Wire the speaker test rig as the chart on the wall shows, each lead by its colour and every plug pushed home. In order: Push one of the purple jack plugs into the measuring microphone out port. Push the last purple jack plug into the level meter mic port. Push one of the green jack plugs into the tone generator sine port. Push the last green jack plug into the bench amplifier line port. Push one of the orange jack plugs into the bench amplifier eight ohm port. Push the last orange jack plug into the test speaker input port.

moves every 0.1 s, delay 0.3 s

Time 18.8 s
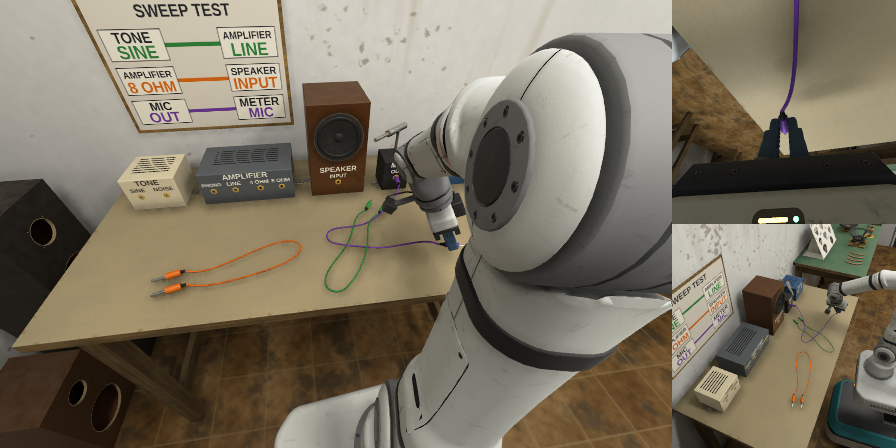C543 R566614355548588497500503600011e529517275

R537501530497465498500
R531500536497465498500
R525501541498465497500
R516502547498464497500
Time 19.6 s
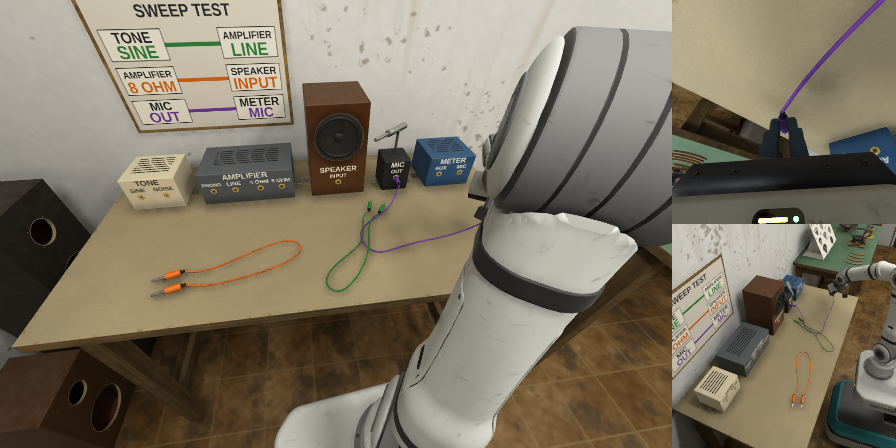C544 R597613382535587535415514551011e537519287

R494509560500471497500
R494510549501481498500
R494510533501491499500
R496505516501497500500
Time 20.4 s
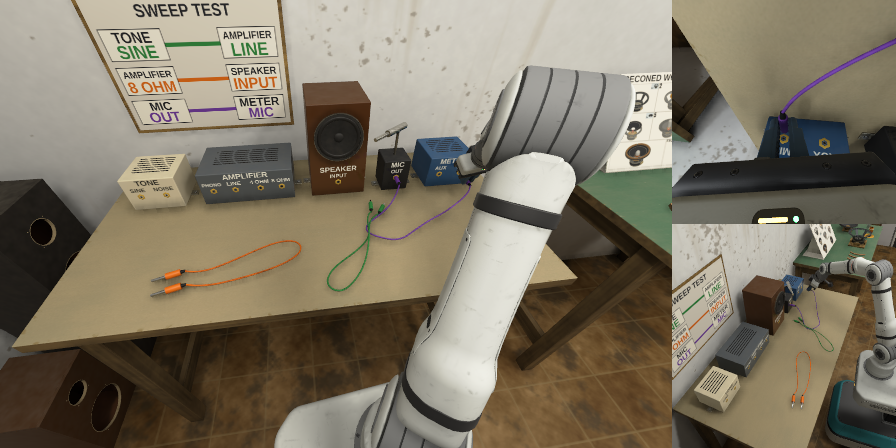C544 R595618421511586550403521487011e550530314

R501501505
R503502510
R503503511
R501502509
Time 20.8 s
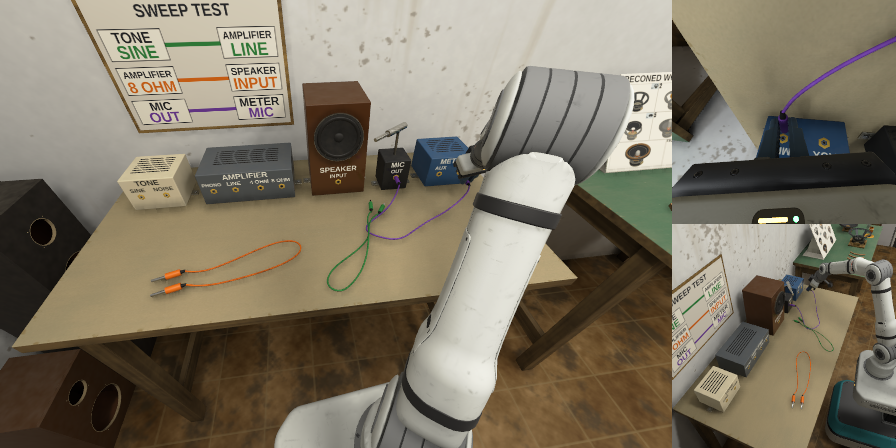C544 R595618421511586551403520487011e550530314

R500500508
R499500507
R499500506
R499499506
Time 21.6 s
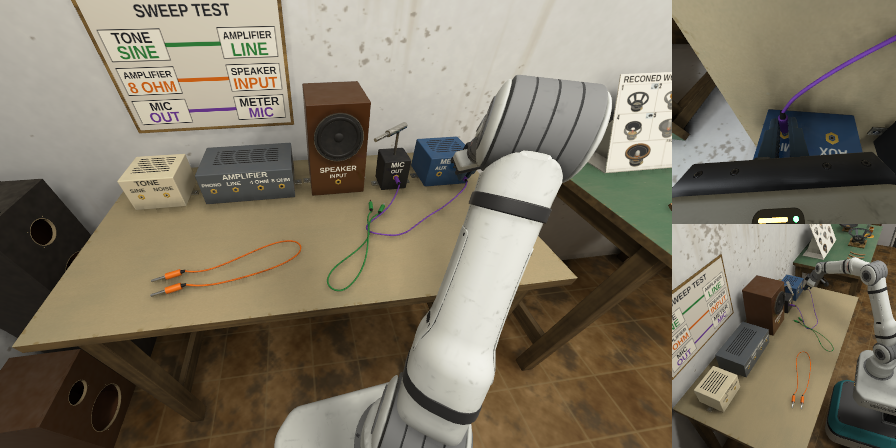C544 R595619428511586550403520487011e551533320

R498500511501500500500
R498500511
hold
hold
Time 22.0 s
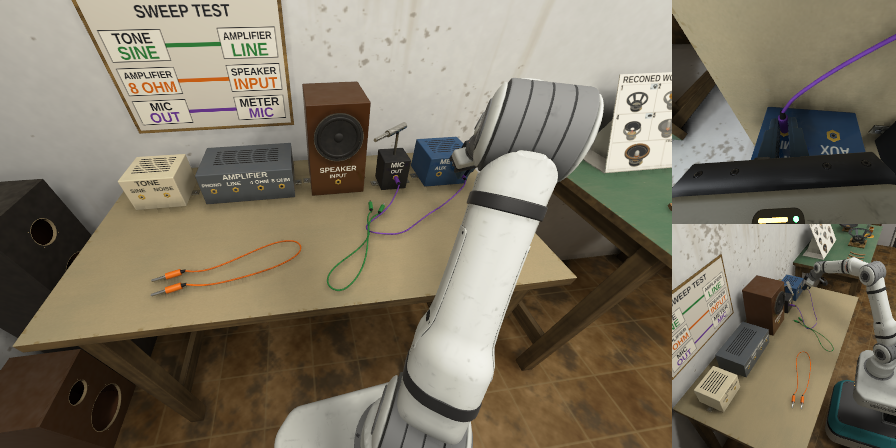C543 R595619430511586549403520486011e552534322

R499500504
R500500500
R500500499
hold
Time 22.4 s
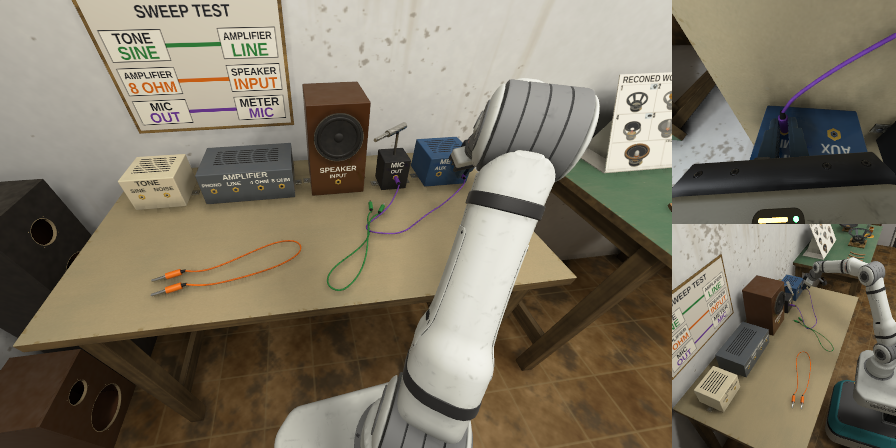C543 R595619431511587549403520486011e552535323

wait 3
R500499498
hold
hold
R500499499
hold
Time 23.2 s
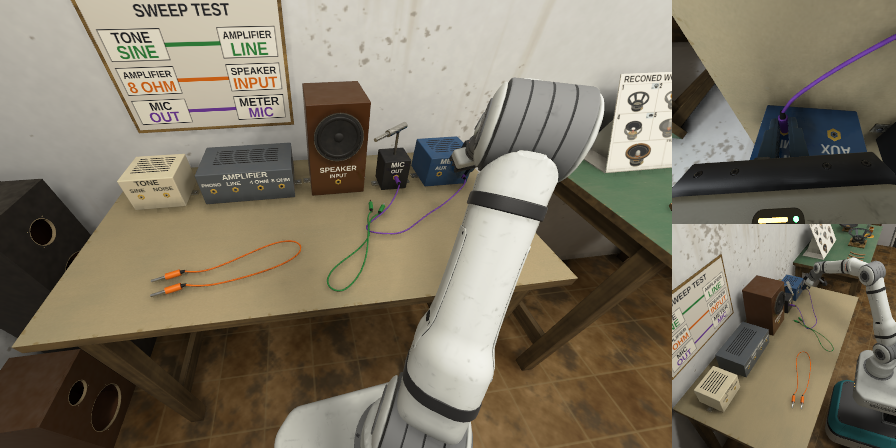C544 R595619430511586550403520486011e552534321

hold
hold
R500499500
hold
hold
hold
R500500500500500500520
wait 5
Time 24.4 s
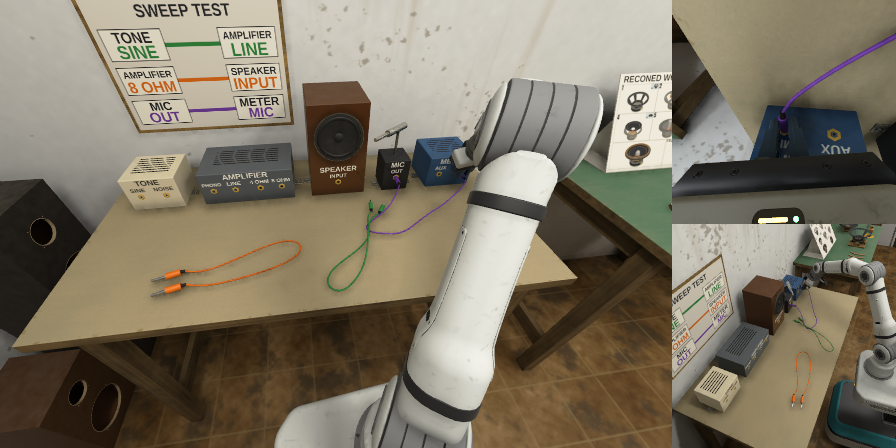C544 R595619430511586550403520486015e552534321

R499497497
R497488490500501500500
R491480481500503501500
R475479473501507503500
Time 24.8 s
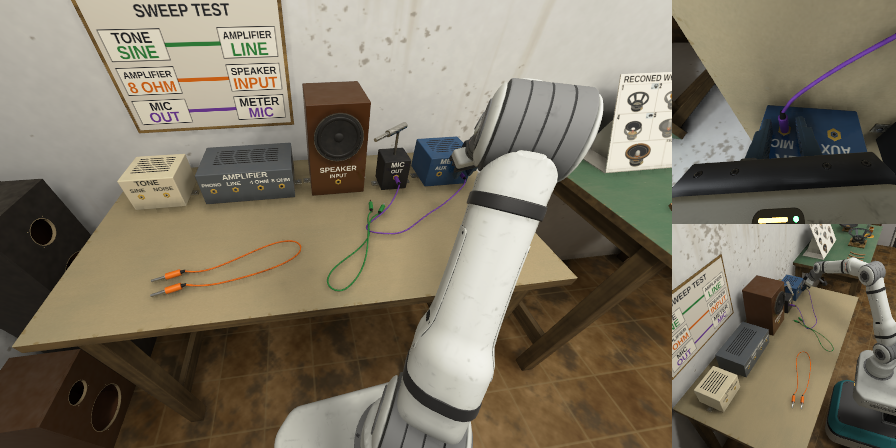C544 R595619430511586550403520486031e552534321

R459484469501510504500
R449490469501513504500
R445496470501515505500
R443500472502516506500
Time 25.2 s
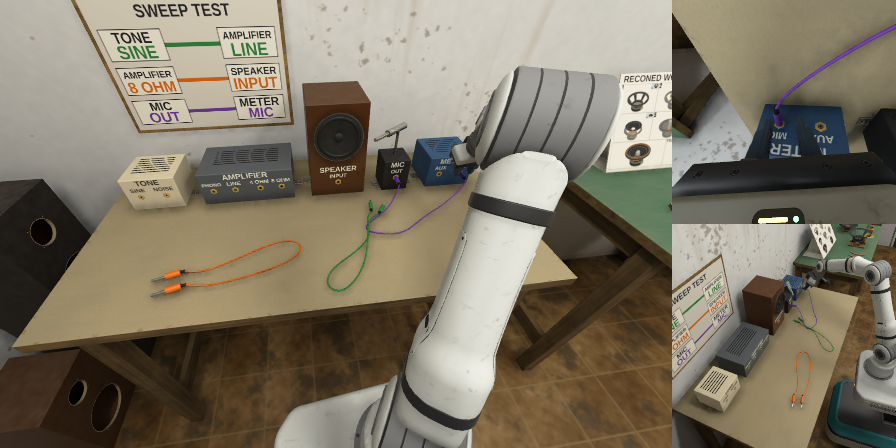C544 R590613423512586550402518491031e547529313

R444500472503517506500
R444501473503517506500
R444503474503516506500
R444508479502514505500
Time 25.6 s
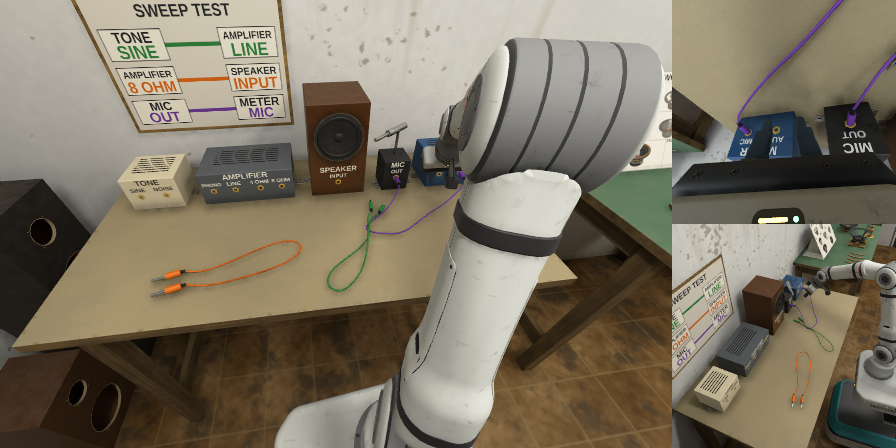C544 R567610410516585549401512512031e535521298

R448512485502512504500
R460515493502508503500
R474514497501504502500
R488509499
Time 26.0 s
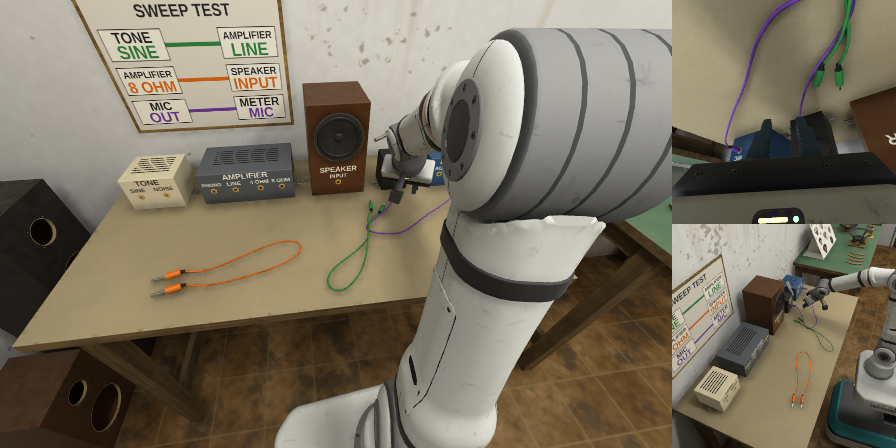C543 R542611399521585549406503535031e529519287

hold
R500500500
hold
R501500502500500500486
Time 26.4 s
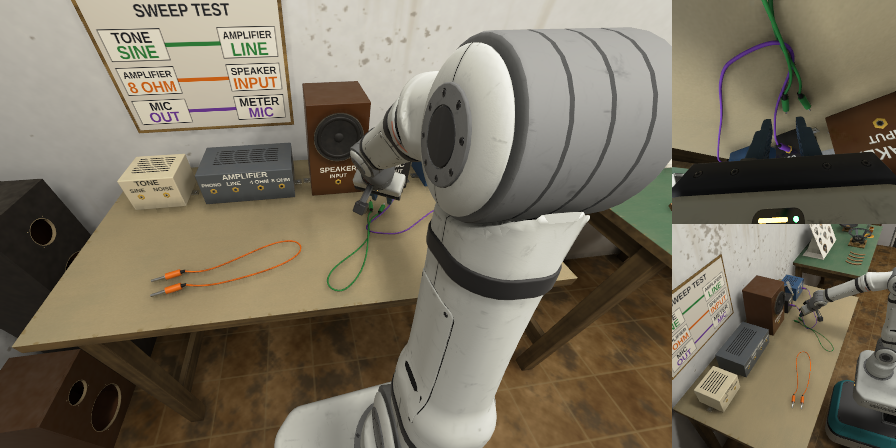C544 R530616397523584549409500542031e526519288

R503502507
R504505513
R504506517
R505506518
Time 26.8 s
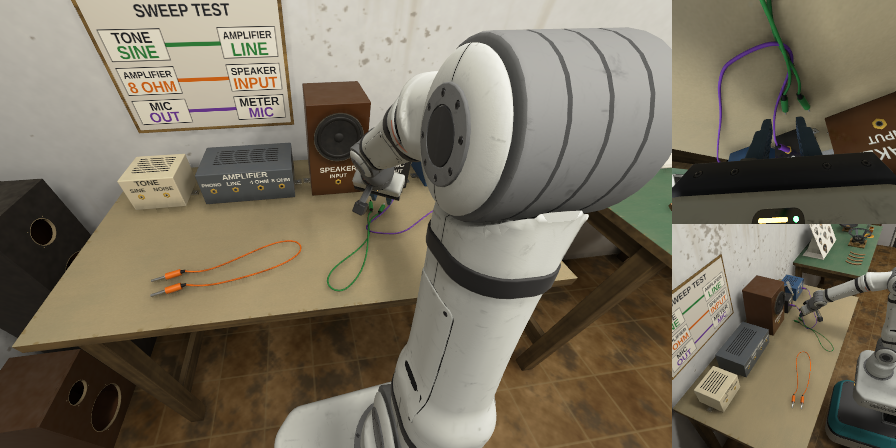C544 R530616397523584549409500542029e526519288

R505508517
R505511514
R503515508
R501517501
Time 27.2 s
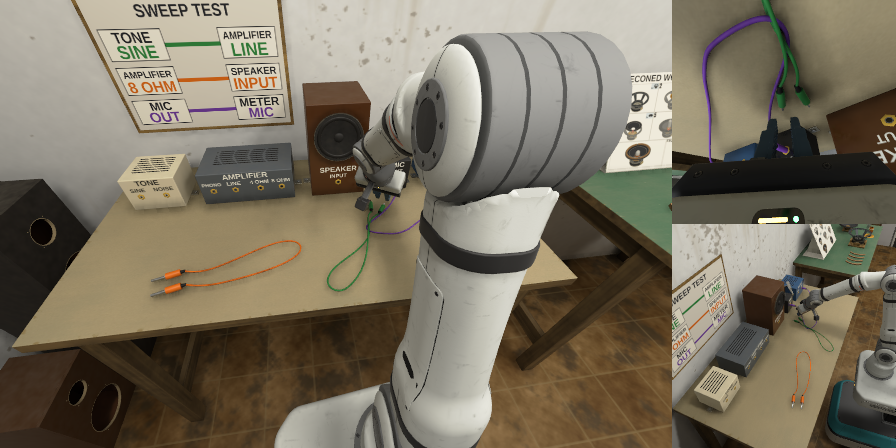C544 R532619403523584549409500542017e526520295

R498514492
R496509486
R495504485
R496502488
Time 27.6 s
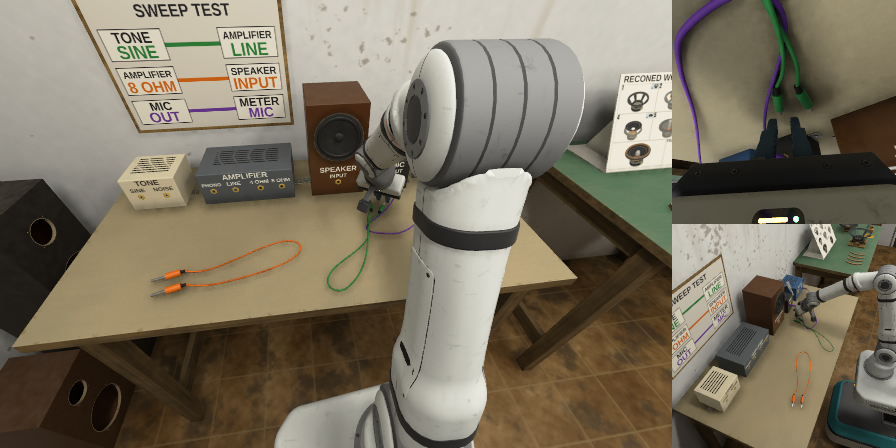C544 R533625407523584549409500542017e526522301

R498501493
hold
hold
R500500500500499500483
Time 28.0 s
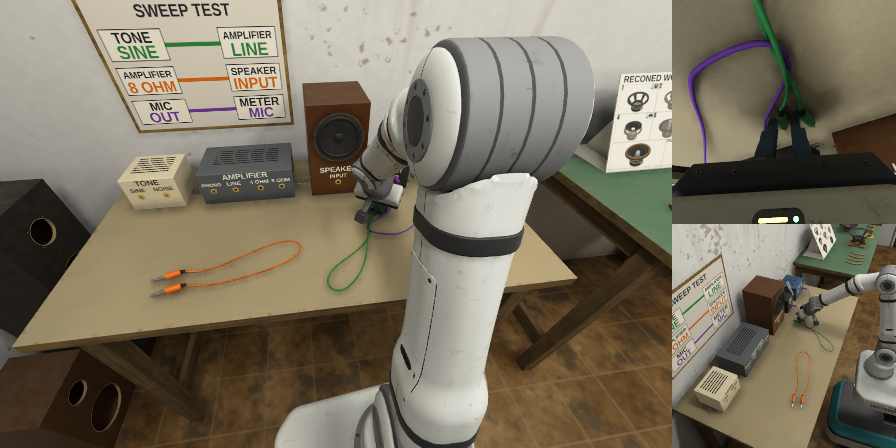C544 R531628401523584549409500542017e526521298

hold
hold
hold
hold
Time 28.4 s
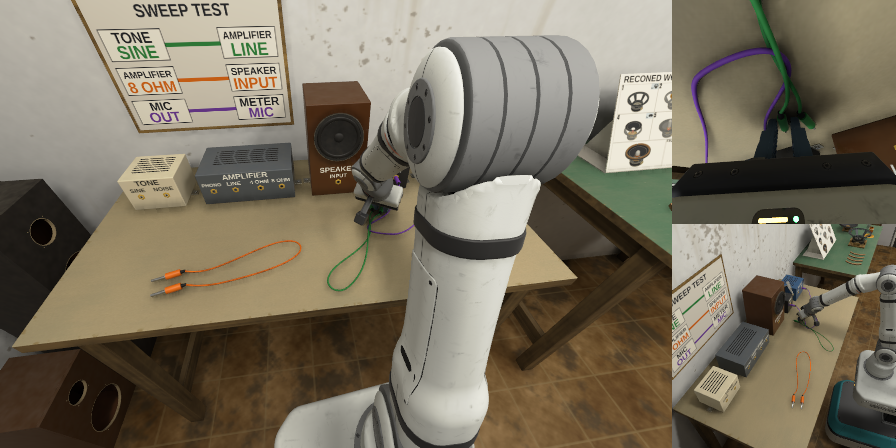C544 R531628401522584549409500541014e526521298

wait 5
R499486499
R497470495
R488456487
R478450480500500501500
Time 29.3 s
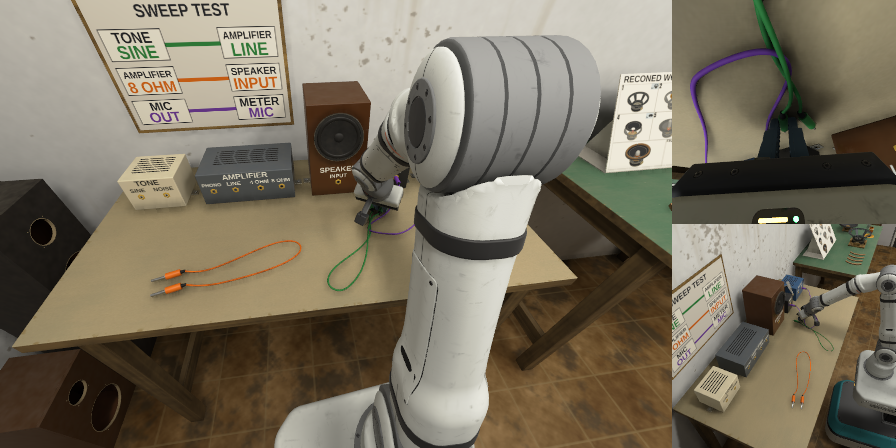C544 R531628401522584549409500541011e526521298

R467451474500499501500
R461455471500498502500
R457457470500497502500
R456458470501496502500
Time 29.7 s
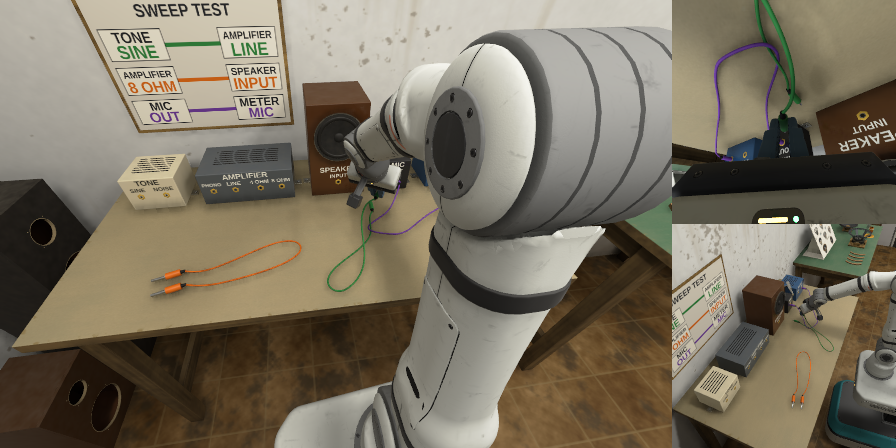C544 R525608395522584549409499541011e526518285

R453461471501495503500
R450464473501495503500
R445469476501495503500
R440475481501495504500
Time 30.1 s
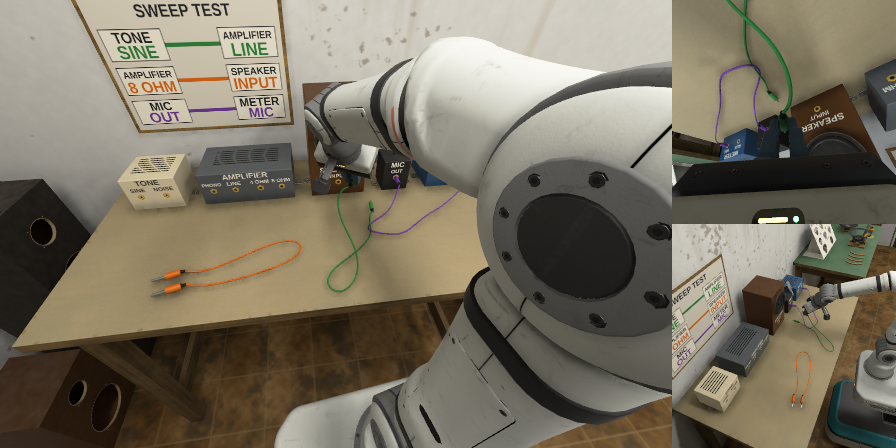C544 R506590382517584552407497536011e529517269

R435484487500494504500
R432491492500494504500
R430495495501494504500
R430496496501493504500
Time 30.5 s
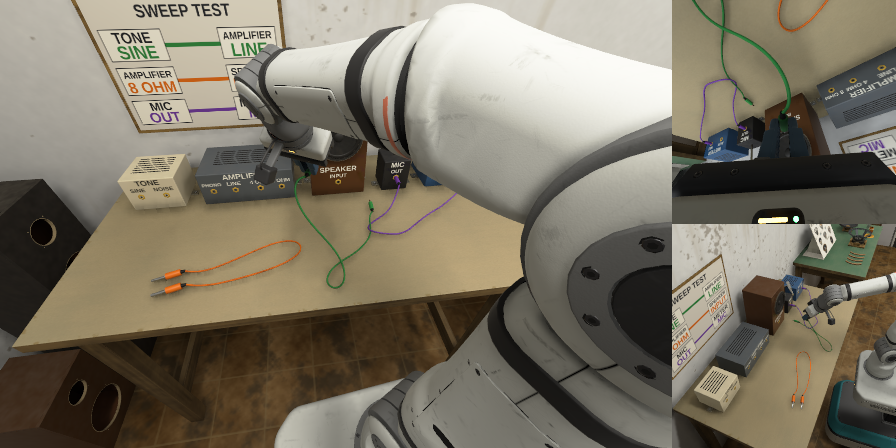C543 R482577372509584554405492529011e532518265

R430497496501493504500
R429497496501493504500
R429498496501493505500
R429498496501494505500
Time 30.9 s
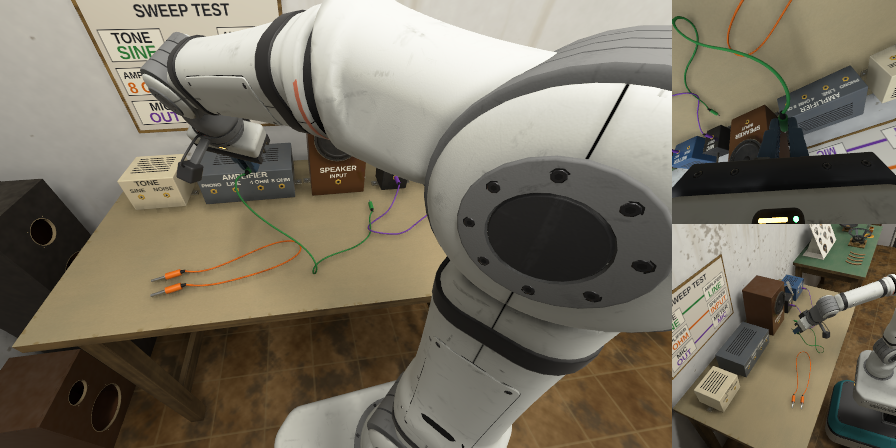C544 R453575369500584555403487520011e525517274

R429497496501494504500
R429497496501493504500
R429497496501493505500
R429497496501494505500
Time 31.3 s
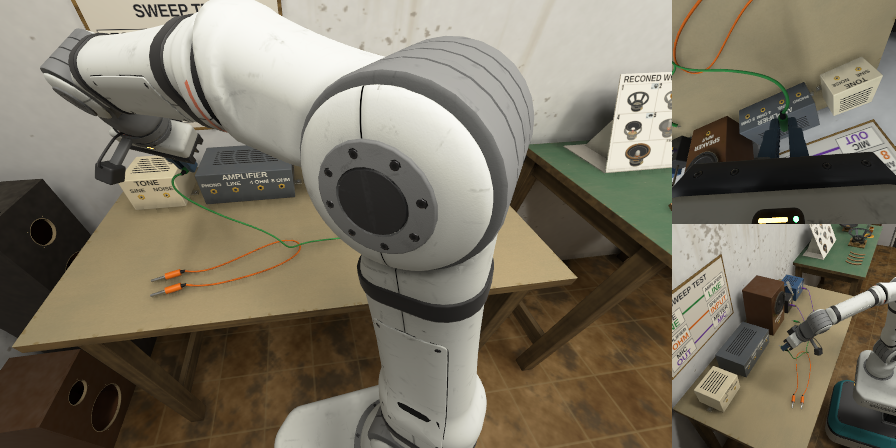C544 R423573367490583556402481511011e510520283

R429497496501494504500
R430497496500494504500
R430497495500494504500
R431500496500494504500
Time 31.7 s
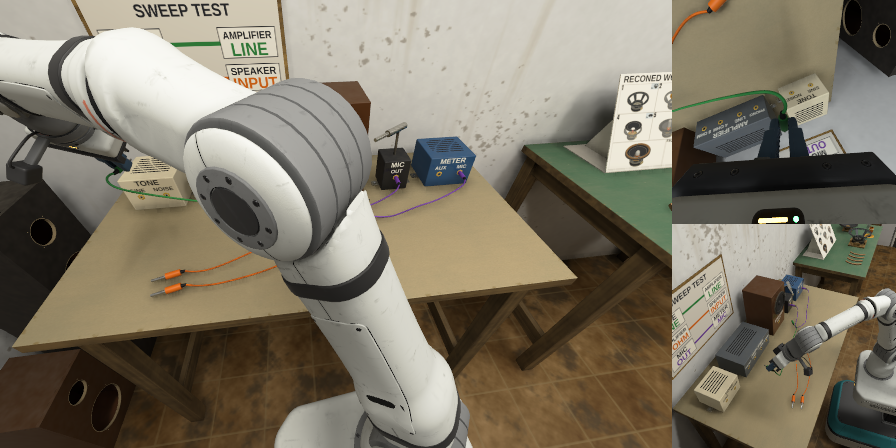C544 R393572364481581555403476502011e491527290

R438513502500495504500
R451526510501495504500
R478539518501496503500
R504545522500497503500
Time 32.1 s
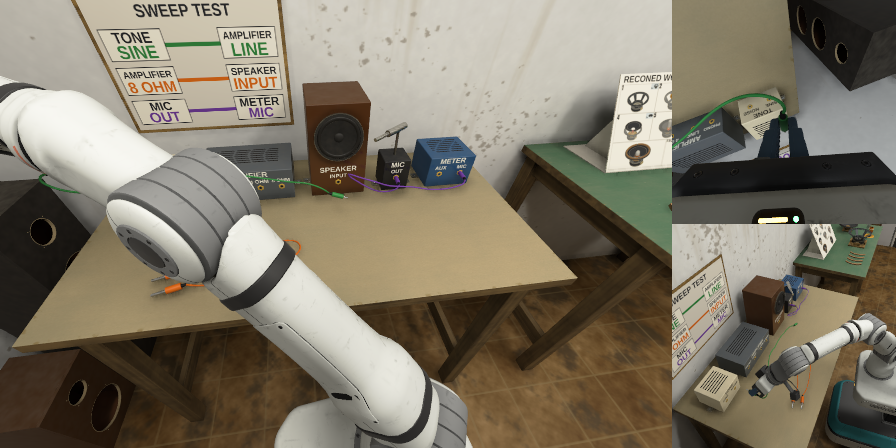C544 R363572362472581552405471494011e467542296

R521548526500497503500
R526553528
R524554531500499500500
R519551534500499500500
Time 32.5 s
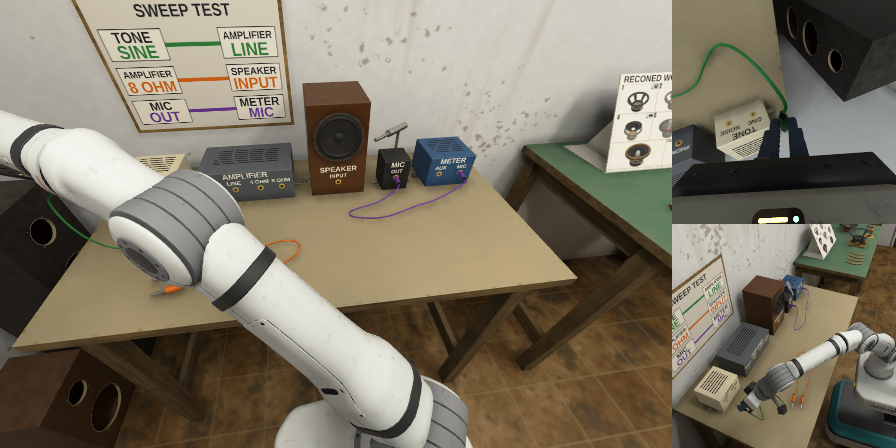C544 R356589370466579551406467489011e460551301

R512541533
R504528527
R500514516
R499505507
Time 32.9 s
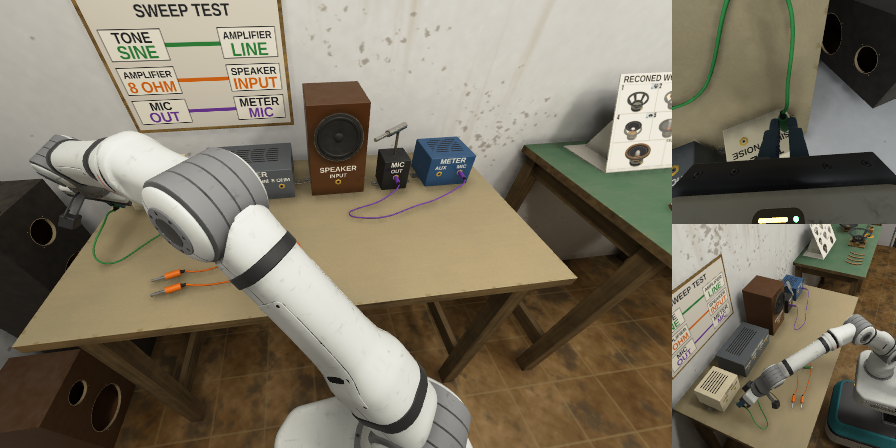C544 R366612384465579550407466487011e466547306

R500499501
hold
hold
R500501502
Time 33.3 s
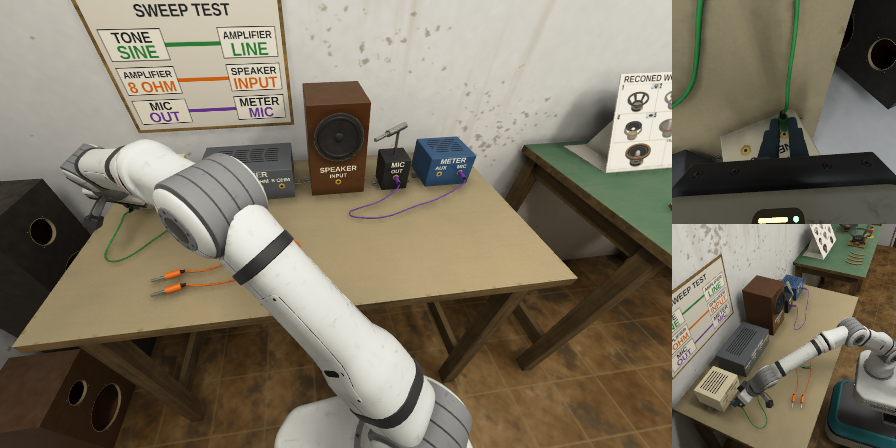C544 R366617390464579550407466487011e464552311

R500503506
R500504508
R499503507
R499501506
R500500505
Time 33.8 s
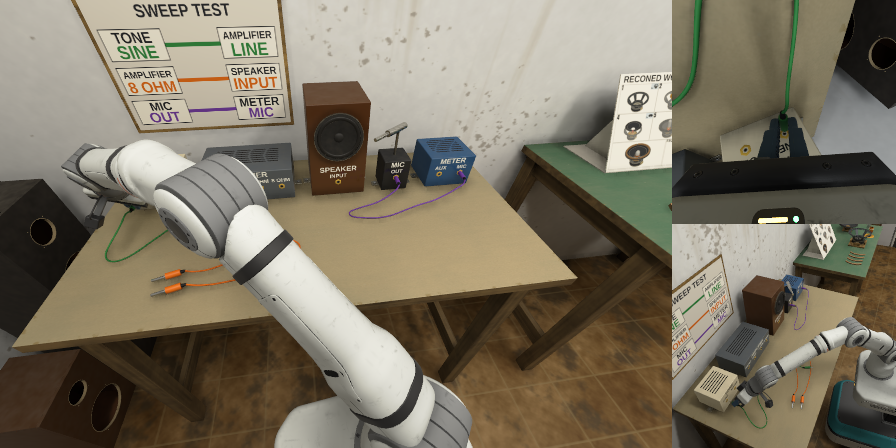C544 R366618391465579550407466487011e464552312

R500499505
R499499505
R499500504
R500500503500500500500
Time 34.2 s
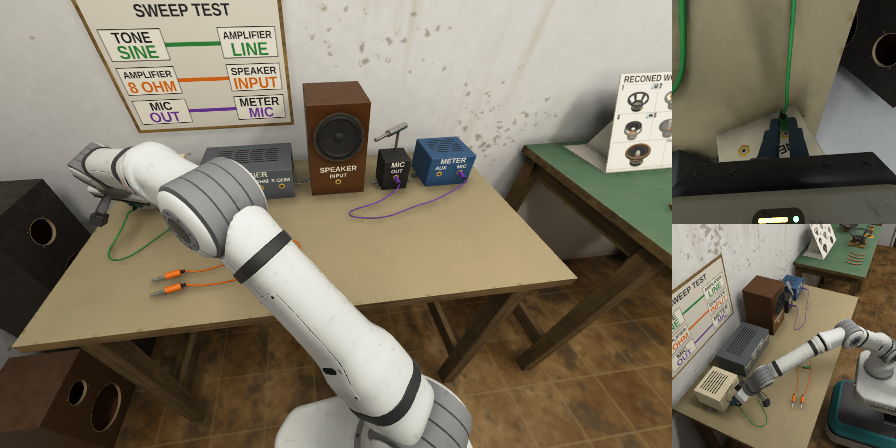C544 R366619394465579550407466487011e463554313

hold
R500500501
hold
R500500503
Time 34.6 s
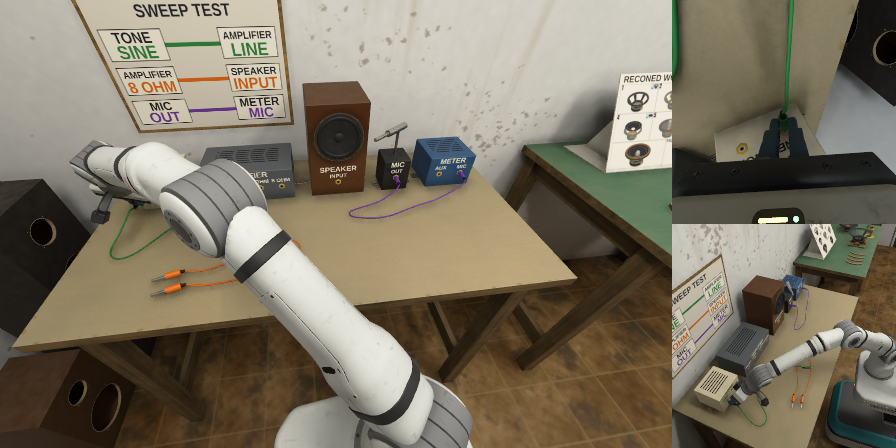C544 R365619395464579550407466487011e463555314

R499500507
R499500509
R499500509
R499500510
R499500510
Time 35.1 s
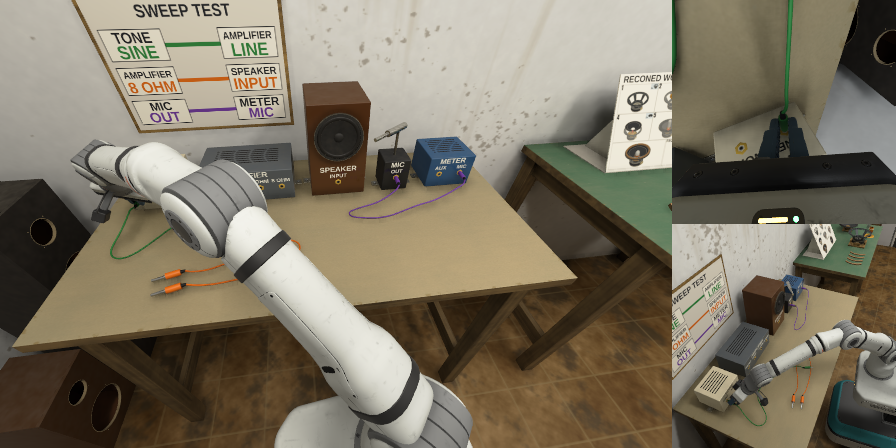C543 R365619396465579550407466487011e462556315

R499500508
hold
hold
R500500504
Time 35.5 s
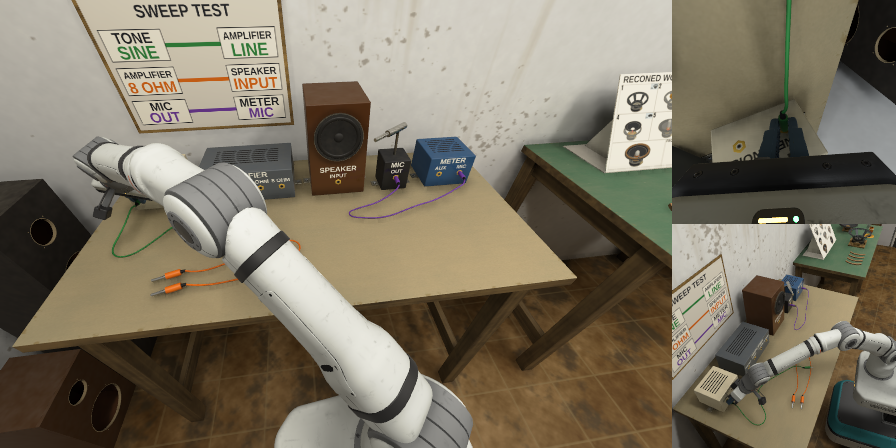C543 R365619398465580549407467487011e462558317

R500500500
hold
hold
R500500500500500500520
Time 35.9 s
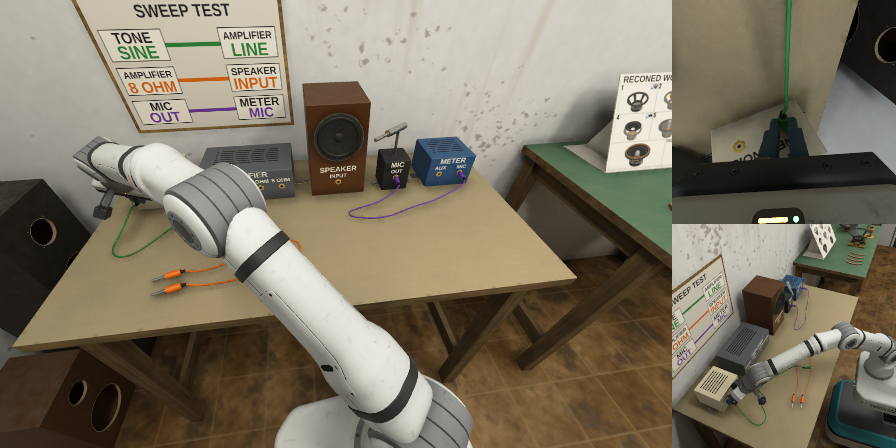C544 R365619398465579549407466487011e462558316

hold
hold
hold
hold
